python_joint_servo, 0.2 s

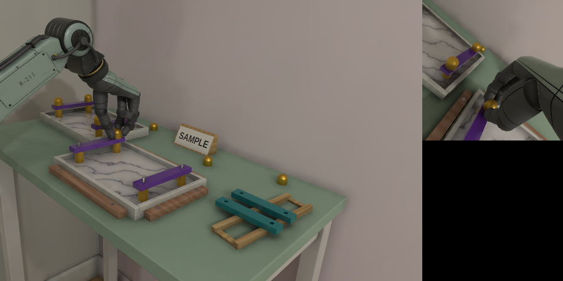R joints -7 9 114 1 -84 -2, 613 91 936, 4 1 -100, 99 16 4, 13, tips 16 40 148, 31 70 149, 8 74 150, -14 51 69. Torso joints 686. Camera 152 -648 1228, 70 63 -33, 69 -72 9
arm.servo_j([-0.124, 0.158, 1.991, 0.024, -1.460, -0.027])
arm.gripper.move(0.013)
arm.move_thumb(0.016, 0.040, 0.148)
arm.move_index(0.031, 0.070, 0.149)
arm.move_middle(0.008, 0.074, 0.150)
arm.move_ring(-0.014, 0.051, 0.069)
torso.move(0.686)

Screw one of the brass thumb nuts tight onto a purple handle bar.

arm.servo_j([-0.167, 0.153, 1.994, -0.099, -1.465, 0.134])
arm.gripper.move(0.000)
arm.move_thumb(0.027, 0.077, 0.131)
arm.move_index(0.027, 0.056, 0.142)
arm.move_middle(0.007, 0.054, 0.141)
arm.move_ring(-0.014, 0.051, 0.067)
